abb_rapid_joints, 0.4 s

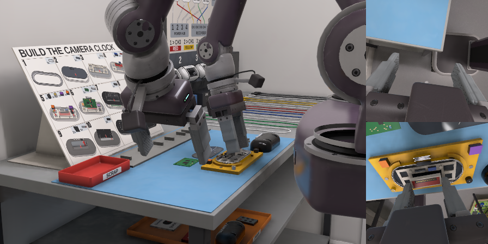R joints 17 21 31 106 -1 38 -10, 319 -270 824, -28 7 -96, -10 -99 -4, 50. L joints 0 -7 51 105 46 44 -134, 336 77 900, -5 -50 -87, -99 11 -1, 94. Torso joints 639. Base. Camera 72 734 1089, 35 -92 -20, -93 -35 0
T_ROB_R: MoveAbsJ [16.8,21.4,31.5,106.0,-1.3,37.9,-10.0], vmax, fine, tool0;
T_ROB_R: g_MoveTo 50.0;
T_ROB_L: MoveAbsJ [-0.1,-6.6,51.2,104.7,45.9,43.9,-133.7], vmax, fine, tool0;
T_ROB_L: g_MoveTo 93.9;
Set_torso [639.3];
Set_base [0.0,0.0,0.0];

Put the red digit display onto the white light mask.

T_ROB_R: MoveAbsJ [16.9,21.7,31.6,105.9,-1.9,37.7,-9.9], vmax, fine, tool0;
T_ROB_R: g_MoveTo 45.1;
T_ROB_L: MoveAbsJ [-0.2,-6.6,51.2,104.7,45.8,43.8,-133.6], vmax, fine, tool0;
